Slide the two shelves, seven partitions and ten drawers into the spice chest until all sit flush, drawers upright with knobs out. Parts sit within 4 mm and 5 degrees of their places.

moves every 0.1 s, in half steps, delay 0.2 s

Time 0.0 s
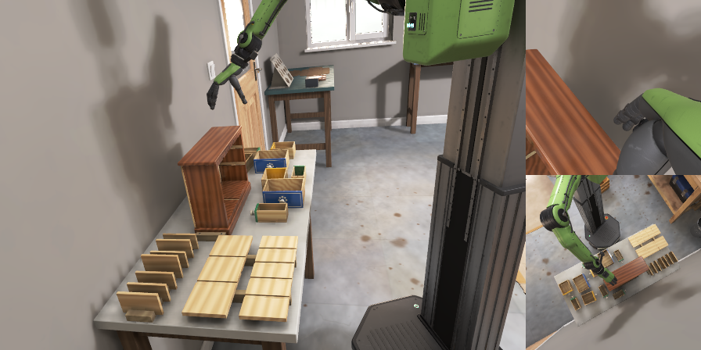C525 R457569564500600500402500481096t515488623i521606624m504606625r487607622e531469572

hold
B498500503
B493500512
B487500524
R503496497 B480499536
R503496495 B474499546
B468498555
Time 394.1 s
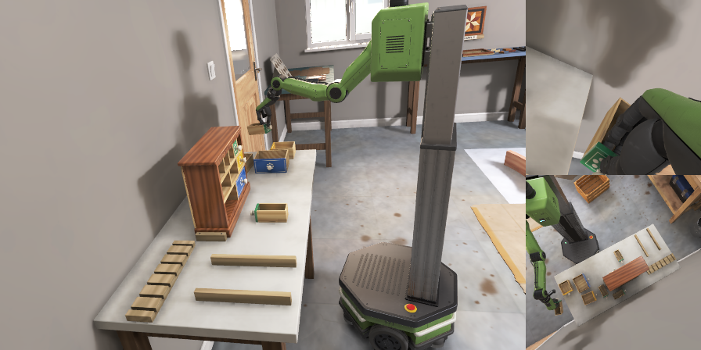C525 R487627684507600494413509548002t516538624i523555626m506555625r490540559e571588647

R576438562503534503500
R577438554503534503500
R570442546504530505500
R564448536505526503500
R554456526504522502500
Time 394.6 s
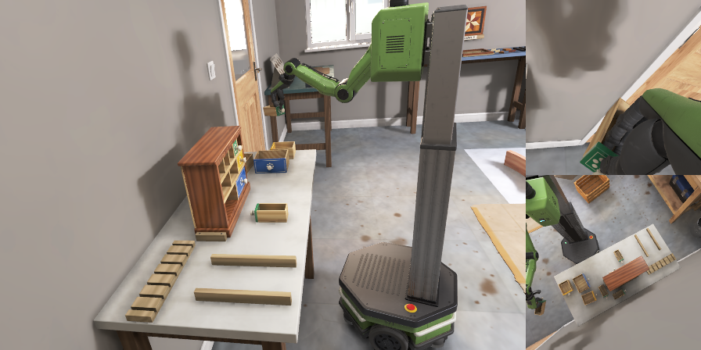C525 R506611701502600494432506573002t516538624i523555626m506555625r490540559e583591658

R546464519504518502500
R536472512504514502500
R525480508501510502500
R512488503
hold
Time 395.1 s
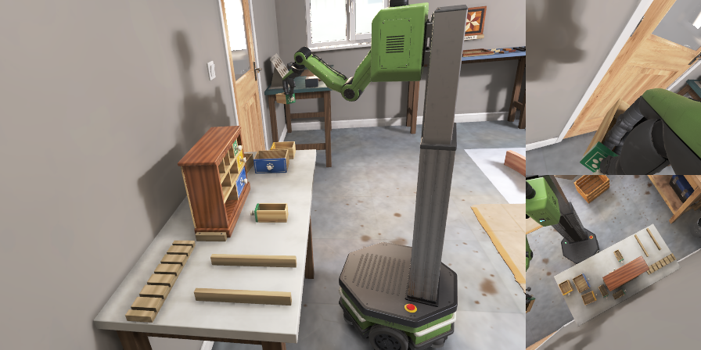C525 R520600708497600498448501585002t516538624i523555626m506555625r490540559e591592665

R500498500
hold
hold
B496500506
B490500518
B483500531
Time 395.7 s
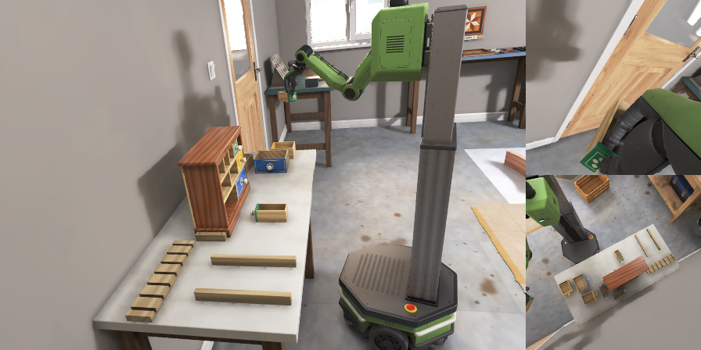C525 R521598708498600498449501586002t516538624i523555626m506555625r490540559e592592666

R502496496 B477499543
B471499554
R500498497 B467498563
B463498569
B460497574
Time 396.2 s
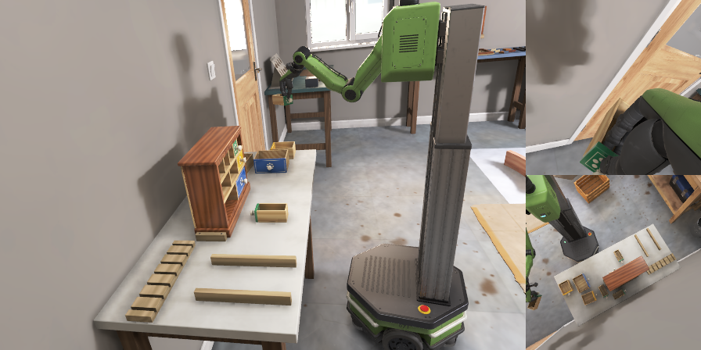C525 R514598691498600497439501579002t516538624i523555626m506555625r490540559e590591657

R502498499 B458497576
B458497576
B459497574
B461497571
B464498564
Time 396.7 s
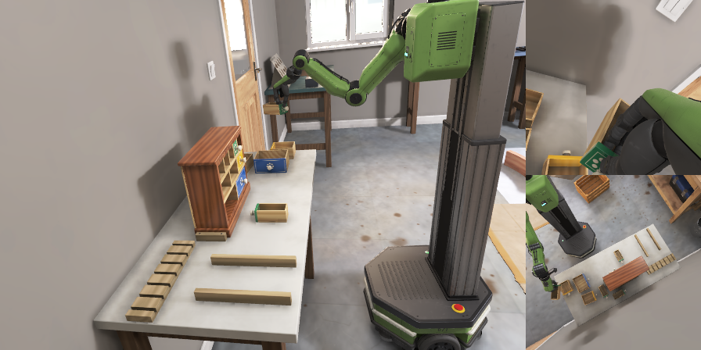C525 R507598650499600497420501559002t516538624i523555626m506555625r490540559e588592639

B469498555
R500500503 B475498547
B481499535
B487499522
R498502501 B494499511
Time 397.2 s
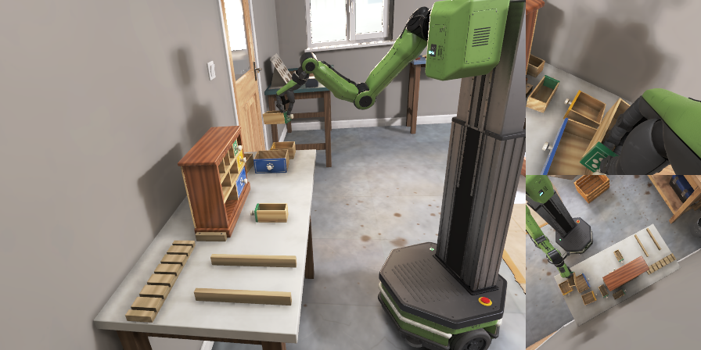C525 R510598616499600497408500539002t516538624i523555626m506555625r490540559e592591623

R500500503 B500499510
R498500501 B503499521
R497502497 B505500540
R498500494 B506500556
B507500564
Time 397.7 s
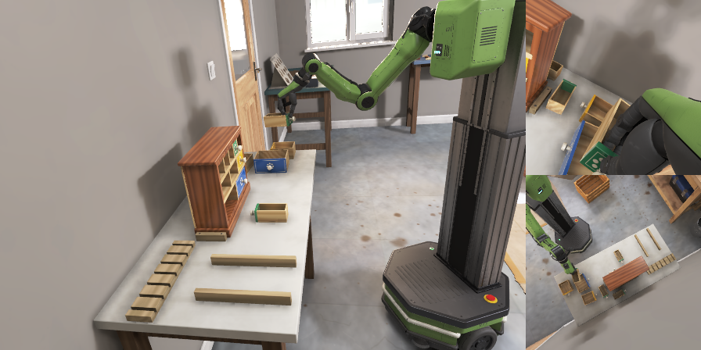C525 R510598607499600497406500533002t516538624i523555626m506555625r490540559e591592619

R500498497 B508500566
B508500563
B507500555
B505500540
R501498502 B503500522
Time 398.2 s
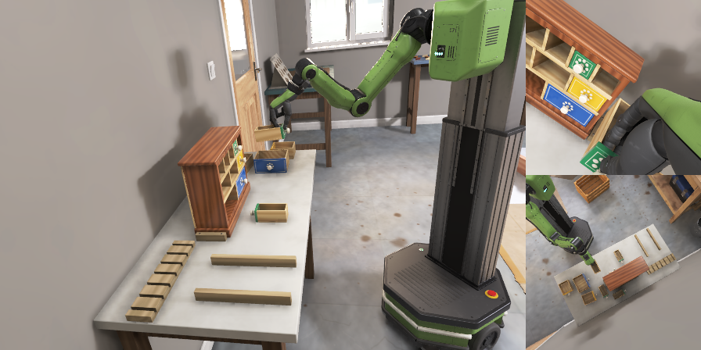C525 R502598567500600497401501511002t516538624i523555626m506555625r490540559e579592598

R501498504
R502498506
hold
hold
hold
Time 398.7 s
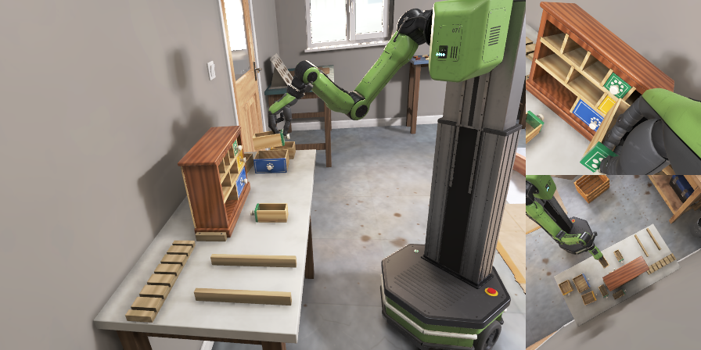C525 R501598554500600497400501503002t516538624i523555626m506555625r490540559e575591590

hold
hold
R499496506499504498500
R500496510500508497500
R496498511500508497500
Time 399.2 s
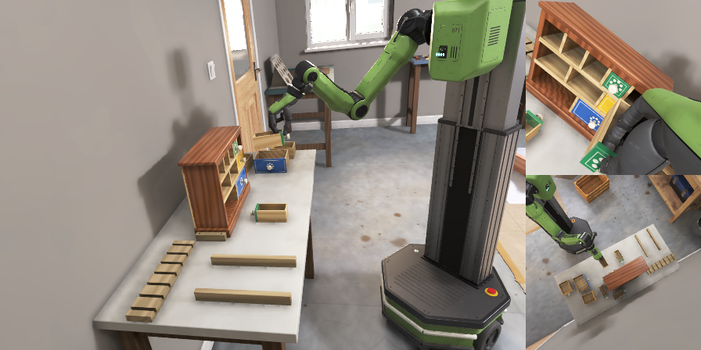C525 R501598554500600497400501503002t516538624i523555626m506555625r490540559e575592591

R488500510500506497500
R478504508
R471508505500502500500
R473510504501502502500
R477506503
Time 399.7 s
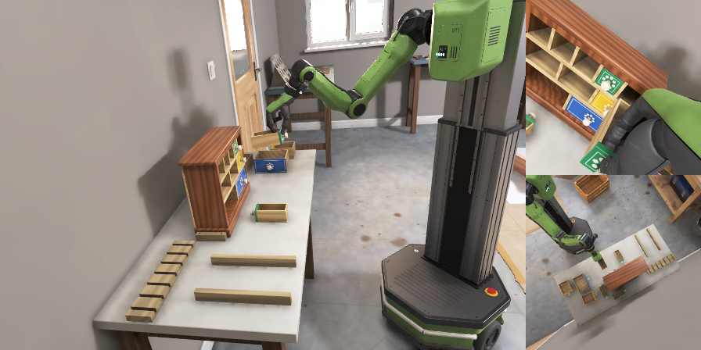C525 R499598557503600497400503509002t516538624i523555626m506555625r490540559e573590591

R488504502
hold
hold
hold
hold
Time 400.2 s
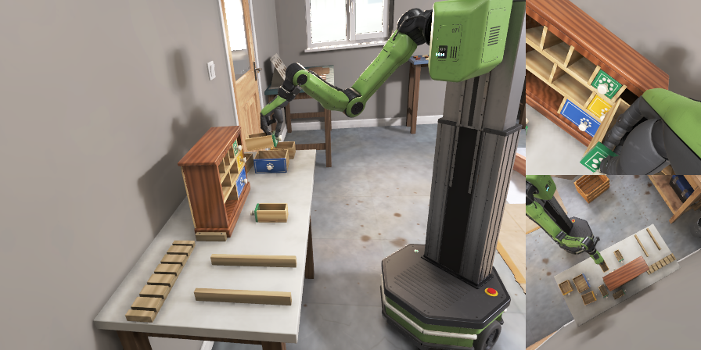C525 R494600557502600497401503510002t516538624i523555626m506555625r490540559e572588591

hold
hold
R502498499500500500500
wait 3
R493500501
R487500503501500502500
R483498504
R481498505
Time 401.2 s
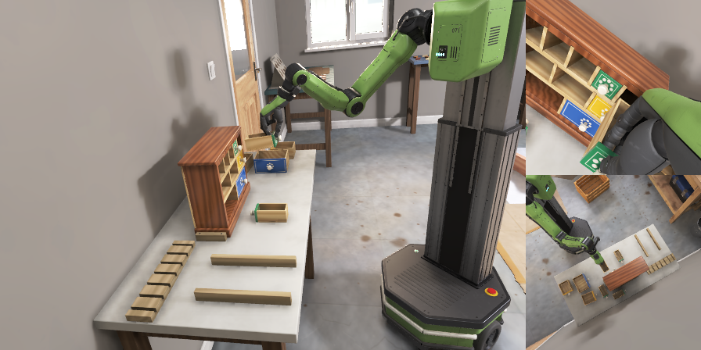C525 R494600557502600497401503510002t516538624i523555626m506555625r490540559e571588591

R481498505500500503500
R484498505
R490500503501500502500
hold
hold
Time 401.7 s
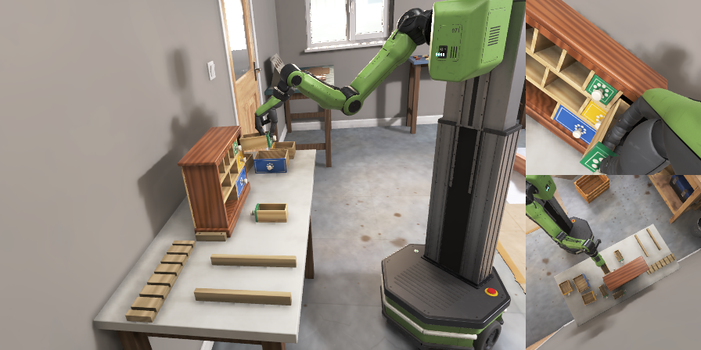C525 R489600558501600498401501510002t516538624i523555626m506555625r490540559e569586590

R503498500
hold
R500498500
R496500501
R491500502500500503500
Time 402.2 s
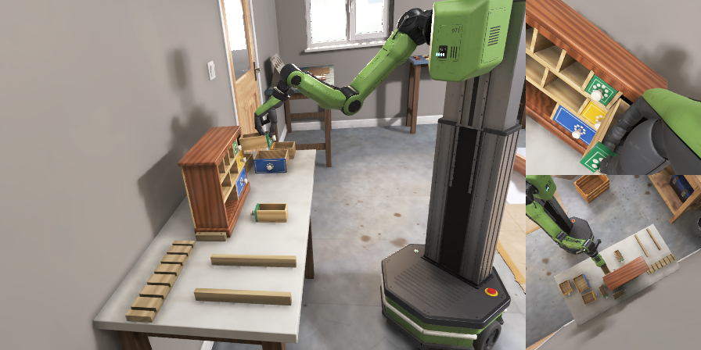C525 R489600558501600498400501510002t516538624i523555626m506555625r490540559e569586591

R490498503
R490494503
R490494500
R490500500
R491504502500500503500
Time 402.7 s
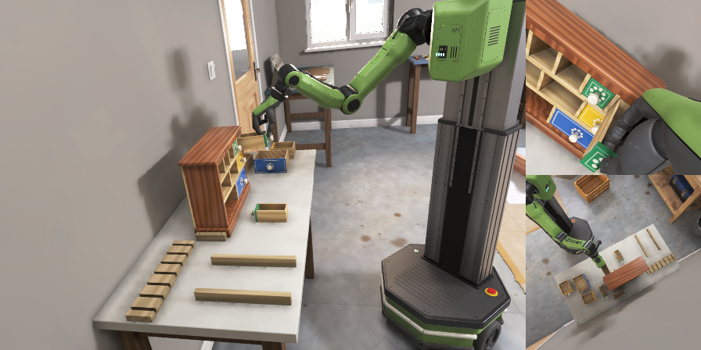C525 R486600559500600498400500510002t516538624i523555626m506555625r490540559e568585591

R493506503499498506500
R494506502499498508500
R494506502499498508500
R491504502499498506500
R490504500501498504500
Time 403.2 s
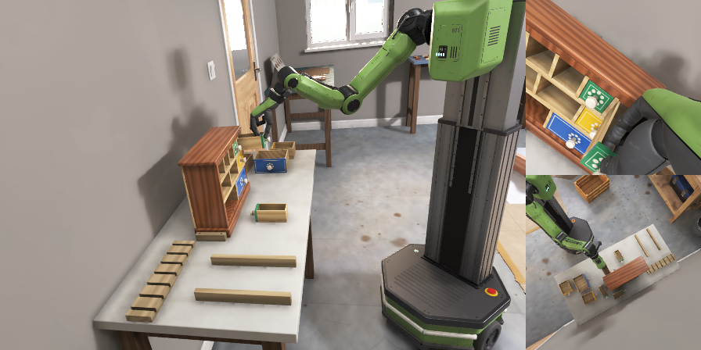C525 R484601559496600497400496509002t516538624i523555626m506555625r490540559e569585591

R492502499
hold
hold
hold
R488500502500502500500
R475502504500502497500
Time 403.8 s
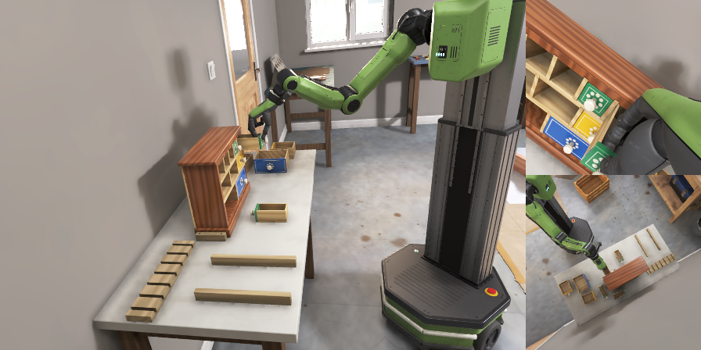C525 R482602560493600497401494508002t516538624i523556626m506555625r490540559e569585592

R471500503500502497500
R477500503
R487498503
hold
R500500500
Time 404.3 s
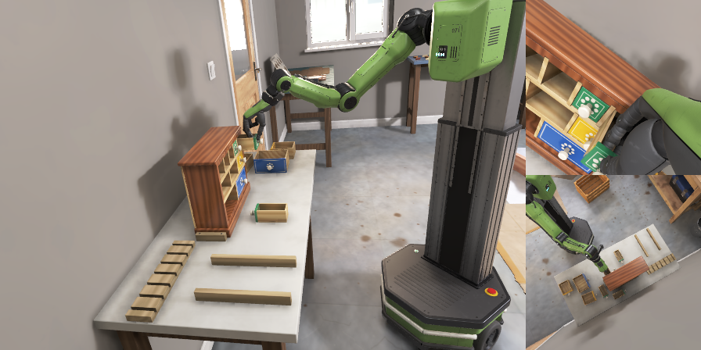C525 R476602560495600498401495509002t516538624i523556626m506555625r490540559e566582590

hold
Rt503518493i498490496m499492496
Rt501506498i499497499m500497499
Rt500499500i500501500m500501500
Rt500498500i500502500m500502500
Rt500497500i500503500m500503500
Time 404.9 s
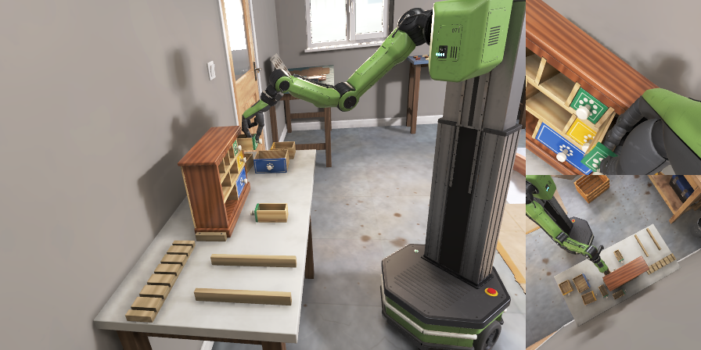C525 R476602561495600498401495509004t516537624i523556626m506555625r490540559e565581590

Rt500496500i500504500m500504500
R500496500t500493500i500506500m500507500r500500503
R502480499t500495500i501505500r500500505
R504464499t499496500r500500505
R522472498t499499500r500500504
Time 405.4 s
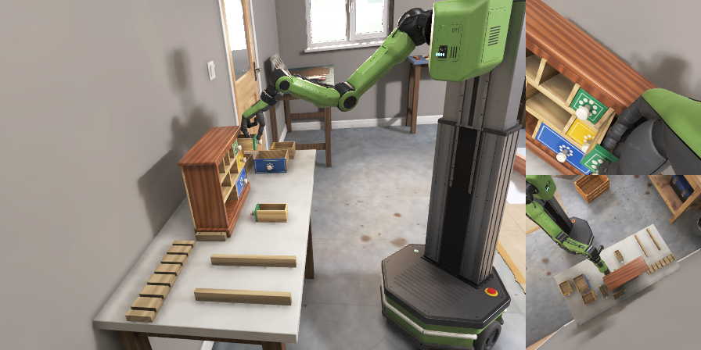C525 R476601561495600498401495509016t516531624i523562626m506561625r490540560e565581590

R537488496t500501500r500500503
R548498492t500501500
R548498492
R547500491499500498500
R547500491499498498500
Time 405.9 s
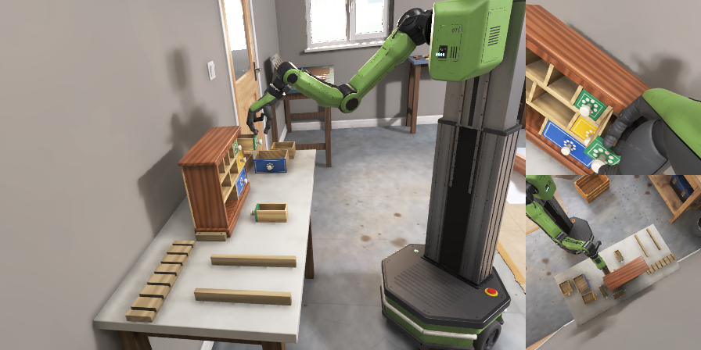C525 R484596559494600497401495509019t515530624i524564626m506564625r490540566e567584591

R548502490499498498500
R549500491
R548500492499498498500
R541502493497498500500
R519508495498498504500
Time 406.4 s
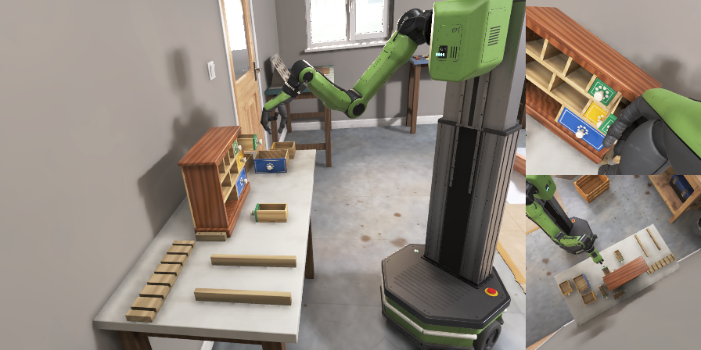C525 R497596557495600496400495508019t515530624i524564626m506564625r490540566e573590593

R497514500499494511500
R483518501500492516500
R478518502498492517500
R480516503499492518500
R481516505499492518500
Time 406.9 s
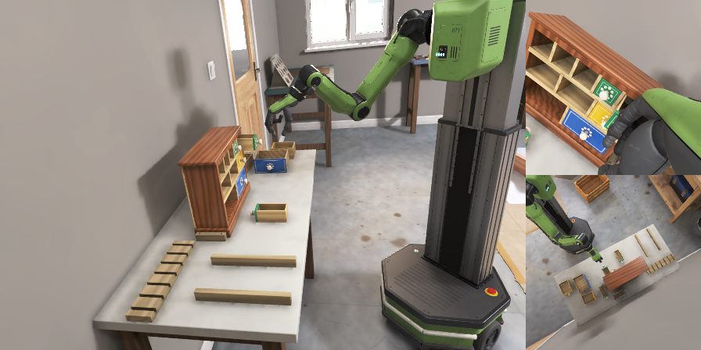C525 R498599557487599494401487503019t515530624i524564626m506564625r490540566e579594597

R483516504499492518500
R484514503498490517500
R486512501498490520500
R487512503498490520500
R490512503498490517500
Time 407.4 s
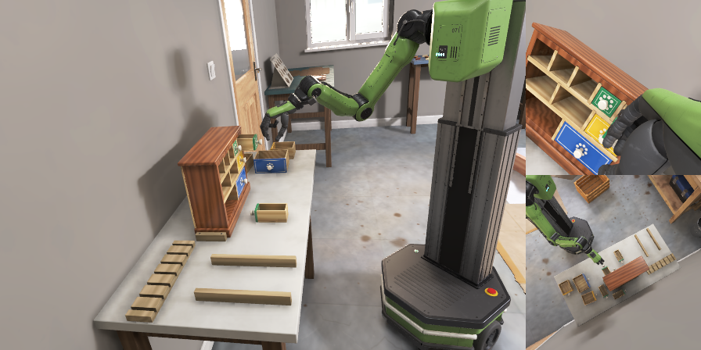C525 R493603558471595491405471495019t515530624i524564626m506564625r490540566e583597603

R493510503498490517500
R494510502498490517500
R496508501498490517500
R498508501498488517500
R501510502498488517500
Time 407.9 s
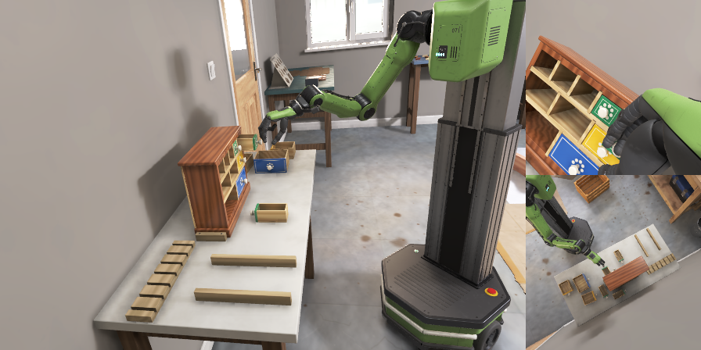C525 R490606558457589486412455487019t515530624i524564626m506564625r490540566e588599609

R501508502500488516500
R504506502500488516500
R506506501498490514500
R503506500497490512500
R491504502
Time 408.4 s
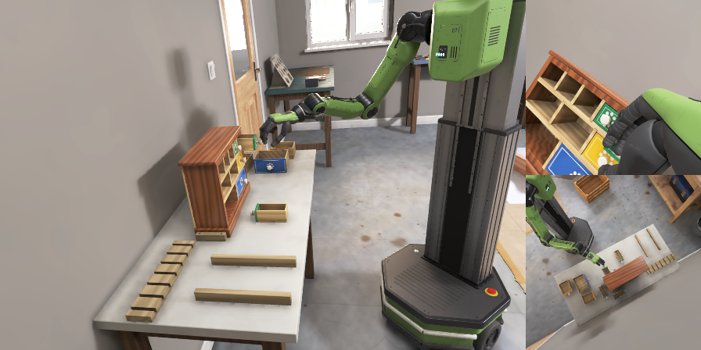C525 R490608558446582481421442478019t515530624i524564626m506564625r490540566e593600615

R478502502498500504500
R471498503500502503500
R470500504
R470500504501502502500
R471500505501502502500
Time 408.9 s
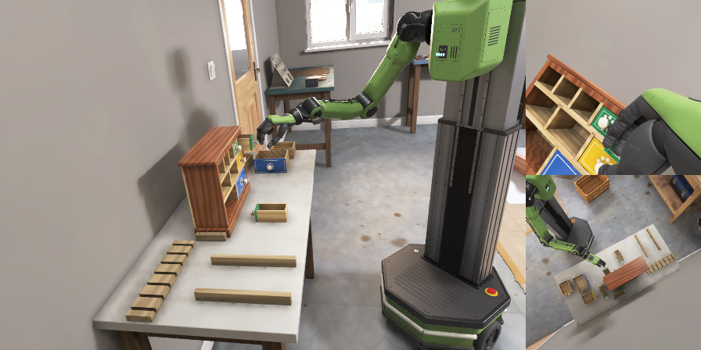C525 R485608559442578479425438477019t515530624i524564626m506563625r490540566e592599616

R471500505500502503500
R470500504498502501500
R470500504500504500500
R470500504501502502500
R473500504500502503500
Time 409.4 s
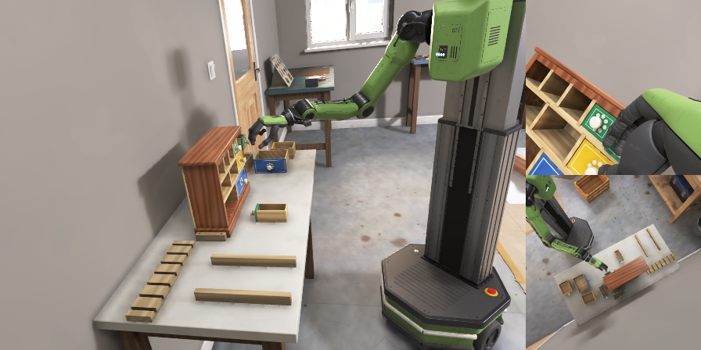C525 R477609560440577480426436478019t515530624i524564626m506563625r490540566e588598613

R477498503
R485498504500502500500
Rm500503501
Rm500505502
Rm500506502
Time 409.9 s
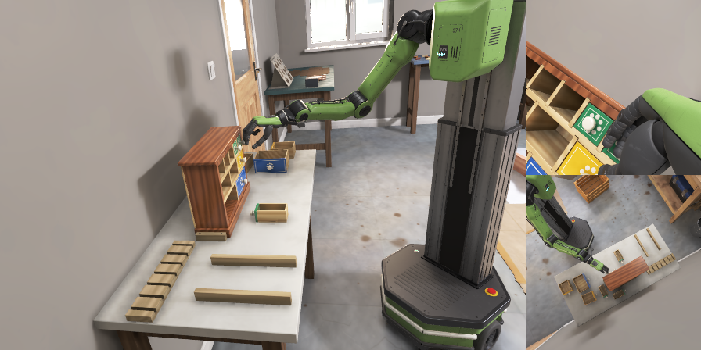C525 R472608561439577481426436479017t515530624i524564626m506560624r490540566e584596610

Rm500507503
R498504504m500508503
R501506504m500509503
R505506503m500509503
R512504503500500497500m500509503
R526502497500498497500m499507502
R541500493500496497500
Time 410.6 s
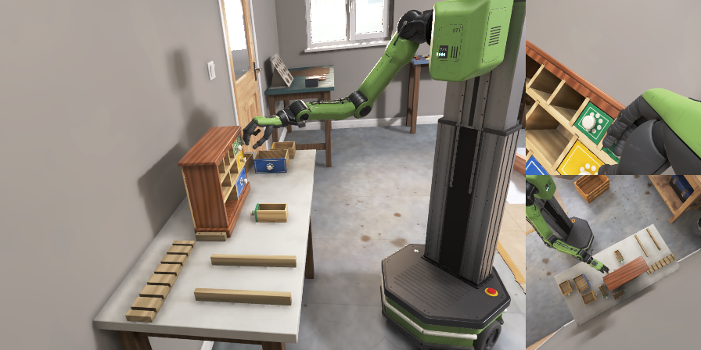C525 R473609561439577481426436479019t515530624i524564626m507564625r490540566e584596611

R542498492m500496499
R533498494499498498500m500494498
R519500495499498498500
hold
hold
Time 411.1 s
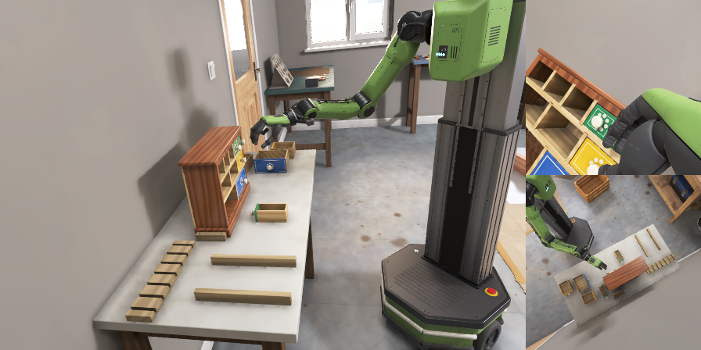C525 R481608560441578479425437478021t515530624i524564626m506567626r490540566e589598615

hold
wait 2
Rt500499500i500502500
Rt500490502i500512502m500506502r500499505
Rt499475502i499526502m500520503r499502526
Rt500468500i498535499m499531502r498529551
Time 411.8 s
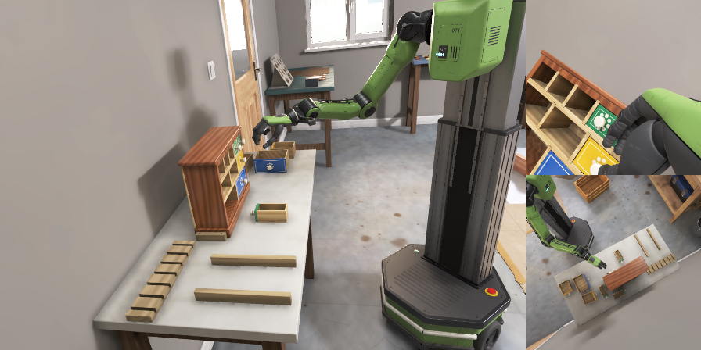C525 R482609560441578479425438477020t515530624i524564626m506564625r490540566e590599615

Rt500469497i497527497m498533499r498557550
Rt501479496i498517496r499558529
Rm499513498r499541505
Rm500505498
Rr500509498
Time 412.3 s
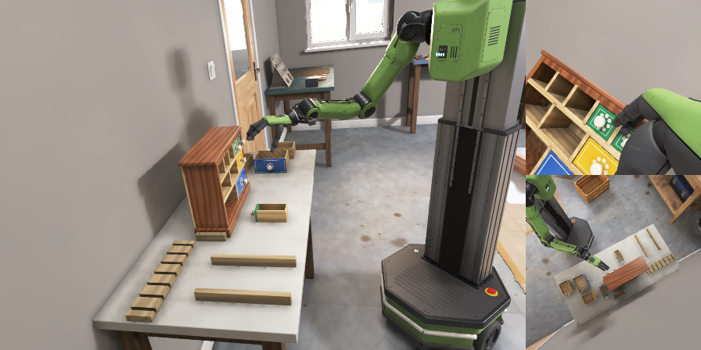C525 R482609560441578479425438477095t515492624i521603625m504601627r488588624e590599615

R500494500t500512501i500493501m500494499r500494499
R497478500501502502500t500518502i500488501m500488500r500489500
R496462498500502503500t499517501i500487500m500487500r500488500
R496456498500502503500t499514500i500488500m500487500r500488500
R497454497500502503500t500512500i500488500m500488500r500488500
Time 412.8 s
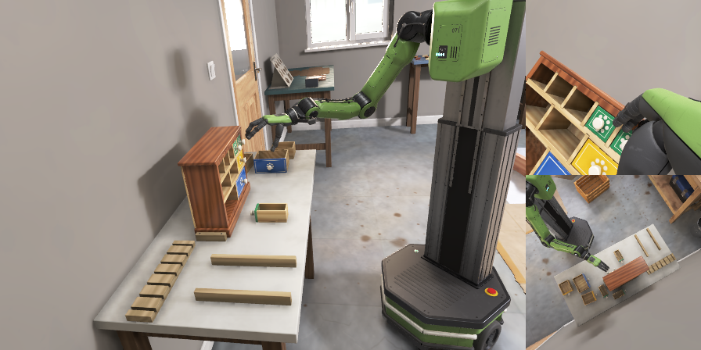C525 R482607560441578480425437478087t516498624i521599625m504600625r488598622e589598615

R497452497500502503500t500513500i500487500m500488500r500488500
R499452498500502503500t500512500i500488500m500488500r500488500
R500454500500502503500t500510500i500488500m500488500r500488500
R502454499500504503500t500509500i500488500m500488500r500488500
R503452500t500499500i500499500m499500500r500495500
